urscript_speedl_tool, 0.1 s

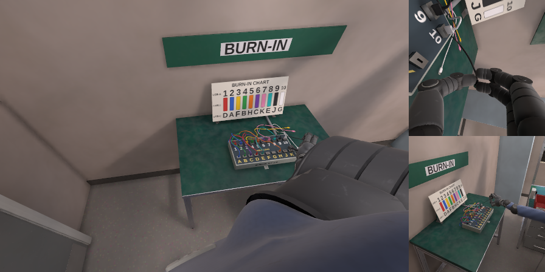R 571 823 655, 45 28 85, 26 -95 17, 0, tips 0 -13 159, 15 6 159, -15 9 159. Base. Head -35 50. Camera 954, 0 77 64, 100 0 0

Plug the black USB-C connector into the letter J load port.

speedl(in_tool([0.044, 0.003, -0.026, 0.14, 1.23, 0.30]), a=5)
rq_move(255)
set_thumb([0.000, 0.000, 0.000])
set_index([0.000, 0.000, 0.000])
set_middle([0.000, 0.000, 0.000])
set_base([0.000, 0.000, 0.00])
set_head([0.00, 0.00])
